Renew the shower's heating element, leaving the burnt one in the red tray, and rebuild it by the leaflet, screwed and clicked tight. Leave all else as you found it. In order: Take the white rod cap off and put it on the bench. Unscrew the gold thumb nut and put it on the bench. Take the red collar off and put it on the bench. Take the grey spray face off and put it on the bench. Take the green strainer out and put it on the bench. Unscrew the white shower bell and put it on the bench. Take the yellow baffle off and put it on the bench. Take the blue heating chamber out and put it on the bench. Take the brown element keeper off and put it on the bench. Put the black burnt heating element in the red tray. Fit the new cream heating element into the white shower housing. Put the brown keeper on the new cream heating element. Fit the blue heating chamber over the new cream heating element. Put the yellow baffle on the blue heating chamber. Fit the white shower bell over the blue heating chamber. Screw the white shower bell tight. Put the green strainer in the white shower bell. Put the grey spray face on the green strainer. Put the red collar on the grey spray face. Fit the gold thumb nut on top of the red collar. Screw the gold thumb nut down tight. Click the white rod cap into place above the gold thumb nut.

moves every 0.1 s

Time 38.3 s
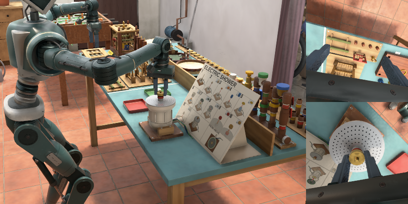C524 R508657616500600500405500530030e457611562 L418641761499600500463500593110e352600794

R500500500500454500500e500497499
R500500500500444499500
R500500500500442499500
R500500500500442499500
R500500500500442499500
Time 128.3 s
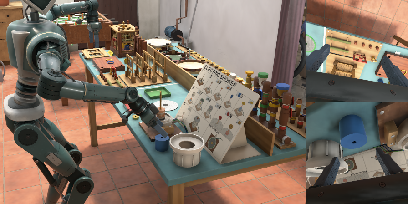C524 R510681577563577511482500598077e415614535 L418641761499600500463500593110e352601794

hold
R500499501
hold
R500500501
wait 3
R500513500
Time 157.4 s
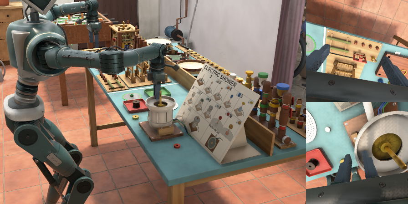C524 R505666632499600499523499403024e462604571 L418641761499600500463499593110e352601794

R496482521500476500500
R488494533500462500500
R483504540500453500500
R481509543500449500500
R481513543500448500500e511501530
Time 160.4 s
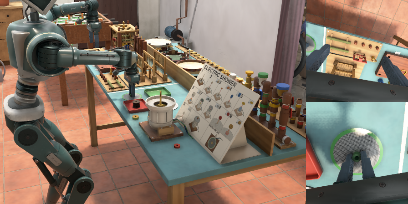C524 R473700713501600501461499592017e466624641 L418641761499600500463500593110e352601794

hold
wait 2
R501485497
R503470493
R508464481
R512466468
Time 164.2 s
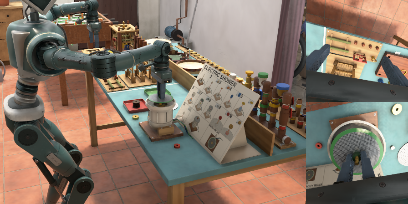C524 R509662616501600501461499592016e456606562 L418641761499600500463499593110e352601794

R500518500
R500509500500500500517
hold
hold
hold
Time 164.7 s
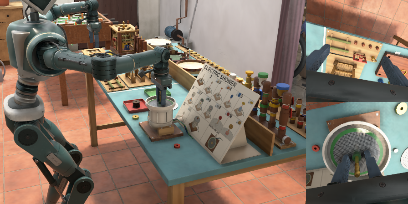C524 R509667616501600501461500592033e456607562 L418641761499600500463500593110e352601794

hold
hold
R500486500
R500471500500500500506
R500462501
R501462503
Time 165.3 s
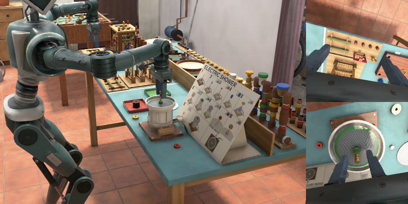C524 R509657616501600501461500592039e456605562 L418641761499600500463500593110e352601794

R504475513e507489511
R507492524e512490519
R509506536
R509515544
R507522546
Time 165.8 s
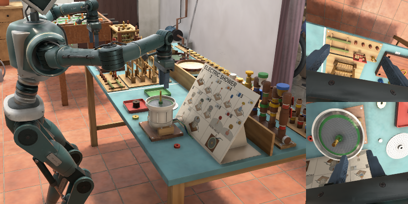C524 R513653631501600501461500592039e463601574 L418641761499600500463499593110e352601794

R505526544
R504529542
R503531541
R502532541
R502532541
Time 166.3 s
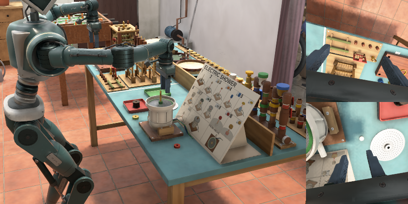C524 R515669654501600501461500592039e471607593 L418641761499600500463499593110e352601794

R502531541
R502531540
R502532541
R502531540
R502525533
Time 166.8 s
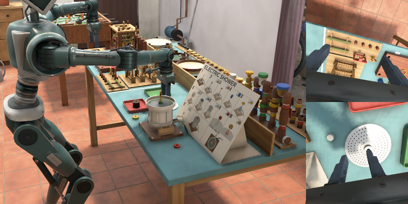C524 R517686676500600501461499592039e473617616 L418641761499600500463499593110e352601794

R501517523
R501509512
hold
hold
hold
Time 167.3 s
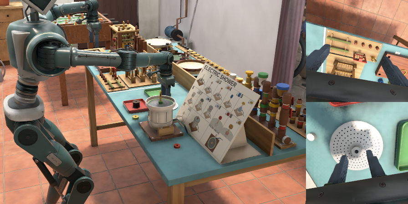C524 R517691682501600501461500592039e472620624 L418641761499600500463499593110e352601794

R500509500
R500518500
R500520500
R501516500500501500460
R500510500
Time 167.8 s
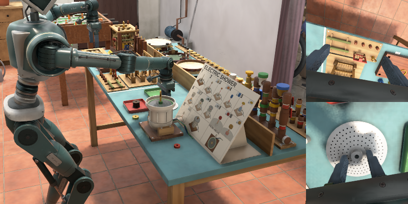C524 R517699682501600501461500592035e471624626 L418641761499600500463499593110e352601794

hold
hold
hold
R500484497
R499468492
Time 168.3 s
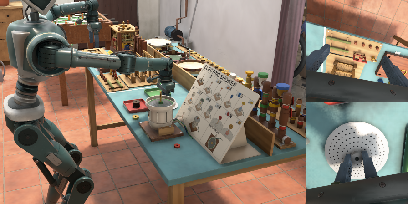C524 R517697681501600501461500592023e471623625 L418641761499600500463500593110e352601794

R497459480
R495458469
R495458462e504472455
R495459460
R495459460
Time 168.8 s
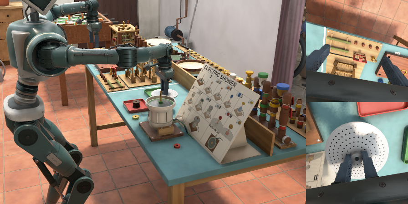C524 R515675666501600501461499592023e473610603 L418641761499600500463500593110e352601794

R495459461
R495459460
R494459460
R495460460
R495462459
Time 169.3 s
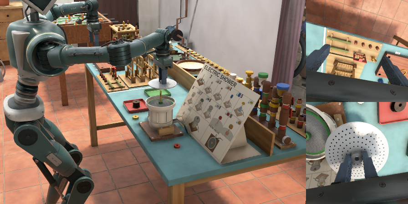C524 R512653645501600501462499592023e468601583 L418641761499600500463500593110e352601794

R495469455
R496476451
R497490450
R498503455
R499516470
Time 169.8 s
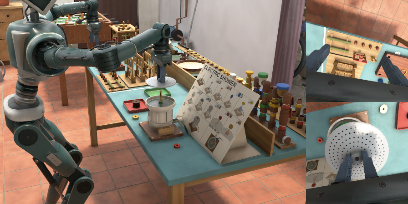C524 R509644619501600501462499592023e458601565 L418641761499600500463500593110e352601794

R499524486e493506489
R500522496
R500514499
R500507500
hold
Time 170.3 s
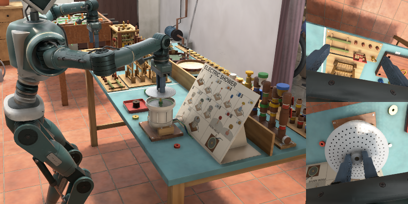C524 R509653616501600501462500592023e456603562 L418641761499600500463500593110e352601794

hold
hold
R500517501
R500533501
R500528500
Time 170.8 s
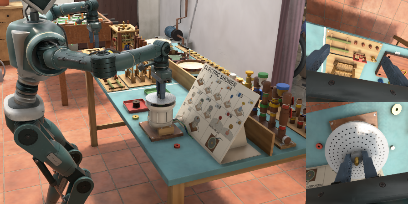C524 R509662616501600500462500592023e456605562 L418641761499600500463499593110e352601794

R500512499500499500517
R500503500
R500501500500500500500
hold
hold
hold
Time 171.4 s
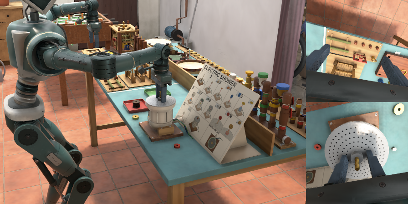C524 R509664616501600501461500592040e456606562 L418641761499600500463500593110e352601794

R500483500
R500467500
R501461497500501500500
R503465491500504500500
R509484478500509500500
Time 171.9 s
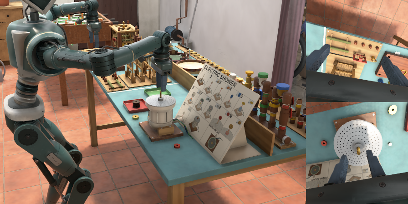C524 R509649614501600501463500593040e455603562 L418641761499600500463500593110e352601794

R514506465500513500500e491502489
R517521457500515500500e489504487
R518527456500517500500
R518532457500518500500
R518536461500516500500
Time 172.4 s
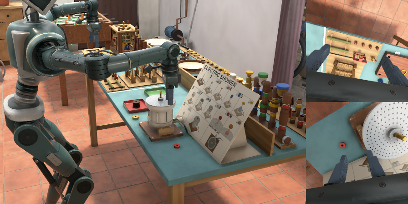C524 R517659593501600501491499600040e451606557 L418641761499600500463500593110e352601794

R518541465500515499500
R517545471500513499500
R512549480499509500500
R507552489499505500500
R503545496500503499500
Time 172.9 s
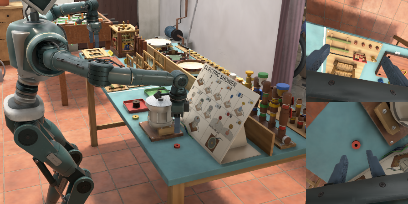C524 R524684579501600500511500599040e453613559 L418641761499600500463500593110e352601794

R501534499
R500518500
hold
hold
hold
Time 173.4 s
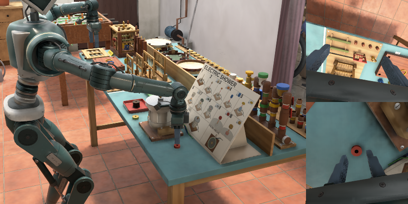C524 R524693579502600500513499599040e454616560 L418641761499600500463500593110e352601794

R500508500
R500516500
R500518500500500501500
R500515500500500501460
R500509501
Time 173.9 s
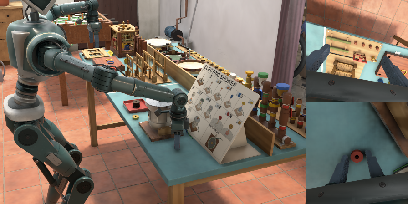C524 R524700579501600500513500599032e456618562 L418641761499600500463499593110e352601794

hold
hold
hold
R500500499
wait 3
R499485500
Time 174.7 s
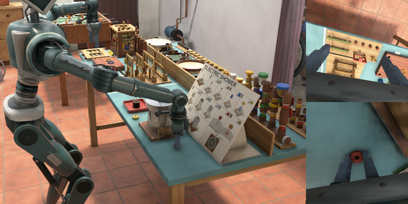C524 R524700579501600500513500599024e456619562 L418641761499600500463499593110e352601794

R499468501e495486492
R498454505500499500500e494481491
R496449508500497500500e493481490
R494449514500495500500
R491451520500493500500
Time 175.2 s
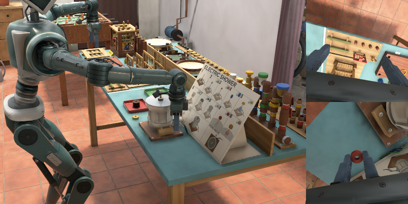C524 R523678582501600501509499600024e452610557 L418641761499600500463499593110e352601794

R488453526500491500500
R487455529500489501500
R485459533500487501500
R484462536500486501500
R483466538500484500500
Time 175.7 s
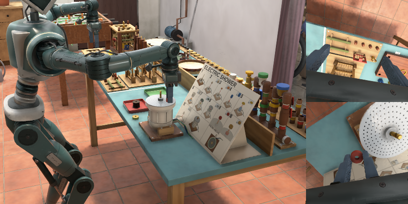C524 R516654598501600501488500599024e452605558 L418641761499600500463499593110e352601794

R482471540500482500500
R484483535500484500500e507490510
R487495529500487501500
R492510517500492501500
R497521507
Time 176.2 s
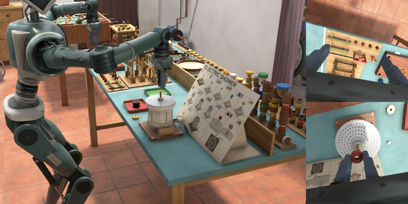C524 R509647615501600500463500593024e456601563 L418641761499600500463500593110e352601794

R499521502501499500500
R500515500
hold
R500502500
R500500500
hold
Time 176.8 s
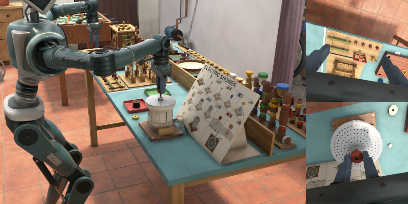C524 R509654616501600501462499592024e456603562 L418641761499600500463500593110e352601794

R500502500
R500510500
R500518500
R500516500
R500509500500500500517
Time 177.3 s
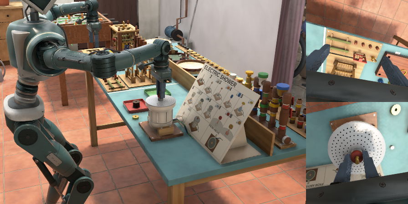C524 R509660616500600501462499592024e456605562 L418641761499600500463499593110e352601794

hold
hold
hold
hold
hold
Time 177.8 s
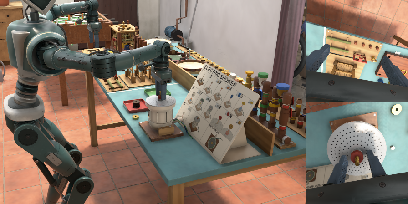C524 R509660616500600501462499592041e456605562 L418641761499600500463500593110e352601794

R500484500
R499469501500500500506
R495466506
R489476513
R479492525
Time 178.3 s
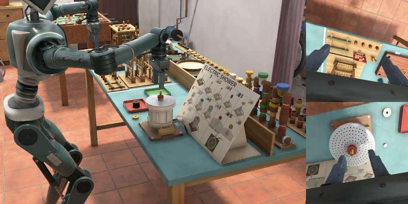C524 R505648620501600501462499592047e456602563 L418641761499600500463499593110e352601794

R470509534e504497506
R465518538e507499510
R465522537e509502513
R465527535e510506514
R467533531e510507515
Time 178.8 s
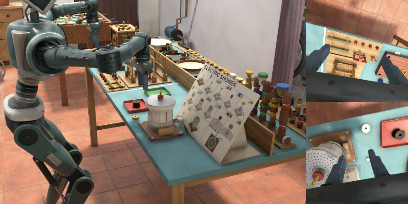C524 R487659640501600501462500592047e460603568 L418641761499600500463499593110e352601794

R473540523500500500500
R479548515
R488552507
R494553503
R499545501
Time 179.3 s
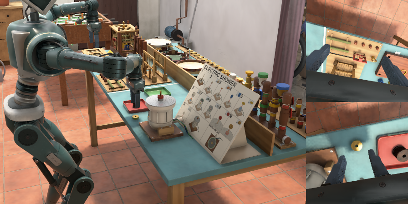C524 R480685646501600500462500592047e464611574 L418641761499600500463499593110e352601794

R500534500
R500518499
R500505500
hold
hold
R500509500
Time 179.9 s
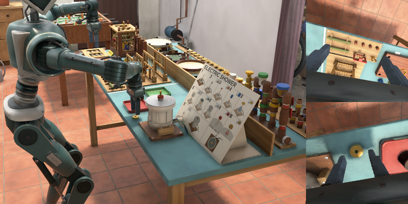C524 R480692646501600501462500592047e465615575 L418641761499600500463500593110e352601794

R500517500500501500500e502504505
R500520500
R501516500500500500460
R500510500500500500460
R500504500500500500460
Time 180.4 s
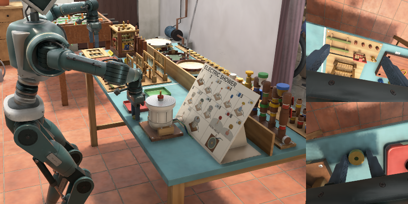C524 R480700646501600501462500593034e465618577 L418641761499600500463499593110e352601794

R500500500500500500466
R500500500
hold
hold
R500484500
R500467500
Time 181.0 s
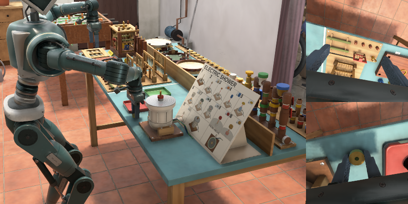C524 R480696646501600501462500593030e465617577 L418641761499600500463499593110e352601794

R500454499
R501448498
R504446496
R508449492500499500500e494478491
R516455484500497500500
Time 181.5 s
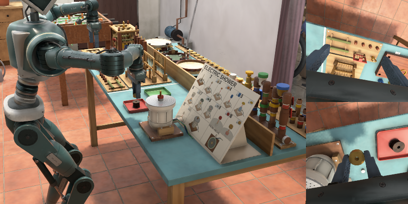C524 R482669643501600501461499592030e462607571 L418641761499600500463500593110e352601794

R524461476500496501500
R530466470500495500500
R534469467500495500500
R534472467499494500500
R534474468499494499500
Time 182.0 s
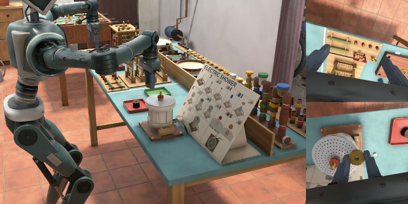C524 R499651626500600501452499588030e457602564 L418641761499600500463500593110e352601794

R532480469500494499500
R527487474500495500500
R517503483500497500500
R508517493
R503519498e499503498
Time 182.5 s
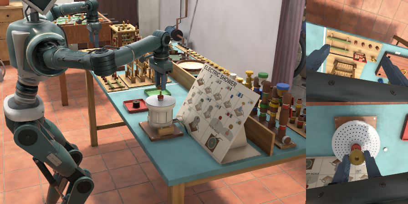C524 R508651616500600501447499585030e456603562 L418641761499600500463500593110e352601794

R501513500e500499500
R500506500
hold
hold
hold
R500504501
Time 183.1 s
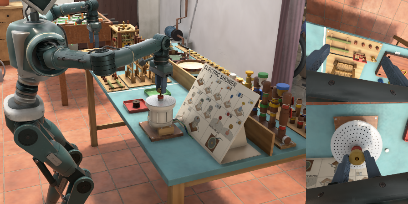C524 R509654616500600501447499585030e456603562 L418641761499600500463500593110e352601794

R500508501
R500509500
R500506500
R500503500
R500501500500499500500
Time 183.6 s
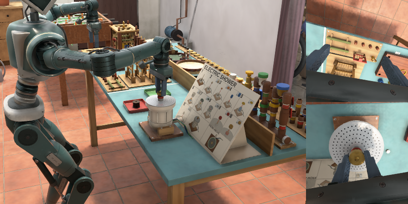C524 R509657616500600501447499585030e456604562 L418641761499600500463500593110e352601794

hold
hold
R500501500500524500500
R500501500500549500500
R500501500500559500500
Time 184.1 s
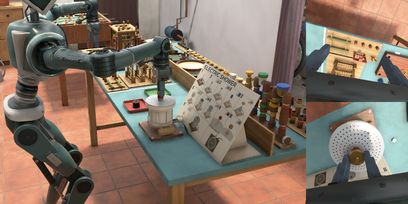C524 R509657616501600501490500599030e456604562 L418641761499600500463499593110e352601794

R500501500500559501500
R500501501500558501500e501496502
R500501501500559500500
R500501501500559500500
R500501501500560500500
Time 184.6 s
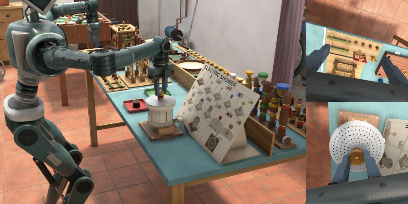C524 R509657615501600499583500555030e456603562 L418641761499600500463499593110e352601794

R500501501500559500500
R500501502500559500500
R500501502500559501500e501496502
R501501502500559501500
R501501502500559500500
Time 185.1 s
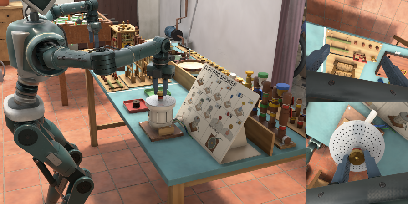C524 R508657615500600498588500452030e456603563 L417641761499600500463499593110e352601794

R501501502500560500500
R501501502500560500500
R502501501500559500500
R502501501500559500500e500498500
R502501501500559499500
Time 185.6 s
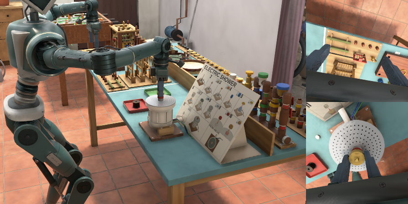C524 R508657616499600499497499400030e456603563 L417641761499600500463500593110e352601794

R502501501500559499500
R502501501500559500500
R502501500500560500500e499496500
R502501500500560500500
R502501500500560500500
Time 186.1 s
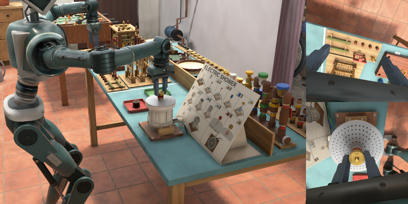C524 R508657616499600501410500457030e456602563 L417641761499600500463500593110e352601794

R501501500500560500500
R501501500499559500500
R501501500500555501510
R501501500500535501507
hold
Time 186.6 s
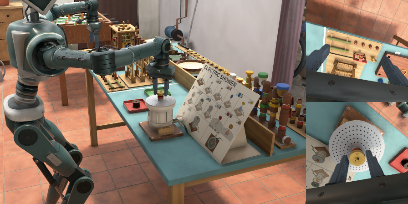C524 R509657616500600501408499540037e456602562 L418641761499600500463499593110e352601794

R500500500500502500500
hold
hold
hold
R500500500500476500500e500498500
R500500500500451500500
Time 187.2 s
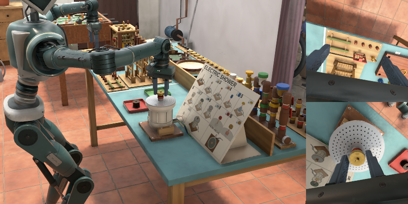C524 R509657616500600501404499528037e456602562 L418641761499600500463500593110e352601794

R500500500500442500500
R500500500500441499500
R500500500500441499500e500500500
R499500500500441500500
R500500500500441500500
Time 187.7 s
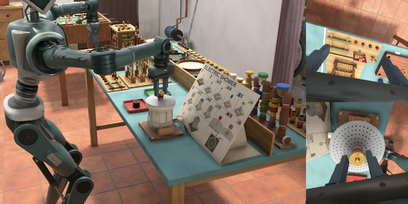C524 R508657616499600500431500428037e456602563 L418641761499600500463500593110e352601794

R500500499500442500500
R500500499500442500500e500497501
R500500500500442500500
R501499501501440499500
R500500500501441500500
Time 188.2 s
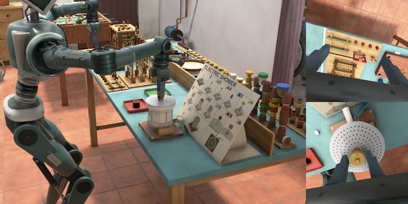C524 R509657616499600499532500405037e456603563 L418641761499600500463500593110e352601794

R500501499500442500500
R500500500500441499500
R500500500500441500500e499499499
R500500500500441500500
R500500501501442500500
